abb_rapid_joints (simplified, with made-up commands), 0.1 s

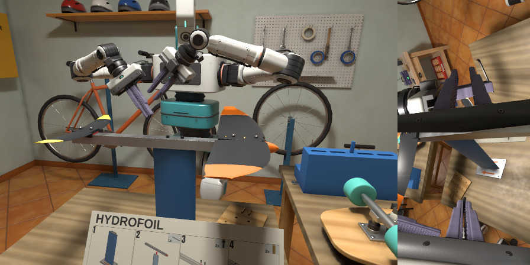R joints 91 36 -77 107 -72 68 53, 422 18 418, -1 61 -79, 30 -76 -58, 4. L joints 97 49 -74 120 -62 63 -107, 366 9 483, 0 -71 -71, 0 71 -71, 24. Torso joints 379. Base. Camera 1127 519 588, -88 -38 -27, -40 92 1
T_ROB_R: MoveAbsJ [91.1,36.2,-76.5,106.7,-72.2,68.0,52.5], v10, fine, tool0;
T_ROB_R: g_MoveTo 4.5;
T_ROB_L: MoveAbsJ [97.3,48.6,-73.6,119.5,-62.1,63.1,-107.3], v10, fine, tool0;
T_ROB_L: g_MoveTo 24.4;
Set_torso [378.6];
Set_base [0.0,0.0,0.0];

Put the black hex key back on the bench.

T_ROB_R: MoveAbsJ [89.1,29.9,-81.7,107.5,-81.0,68.3,43.0], v400, fine, tool0;
T_ROB_R: g_MoveTo 0.5;
T_ROB_L: MoveAbsJ [98.9,51.8,-70.9,118.3,-58.2,67.7,-109.1], v200, fine, tool0;
